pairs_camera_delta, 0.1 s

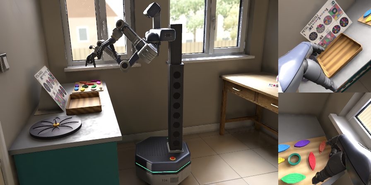R -456 -251 2133, -7 99 16, -82 -15 55, 72, tips 15 -12 123, 15 106 124, 6 44 75, -10 40 66, -21 39 60. L -217 -245 1578, 4 96 28, 100 -3 -2, 96, tips 15 12 123, 21 -106 124, 4 -106 125, -13 -107 122, -28 -104 102. Base. Camera 547, -4 -96 -28

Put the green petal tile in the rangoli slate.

R: position x=-1 y=+23 z=+7 rotation rx=-3.3 ry=-7.0 rz=+0.3 grip=-1 thumb thumb_x=+0 thumb_y=+0 thumb_z=+0 index index_x=+0 index_y=+0 index_z=+0 middle middle_x=+0 middle_y=+0 middle_z=+0 ring ring_x=+0 ring_y=+0 ring_z=+0 little little_x=+0 little_y=+0 little_z=+0 | L: position x=+0 y=+0 z=+0 rotation rx=-0.1 ry=+0.0 rz=+0.1
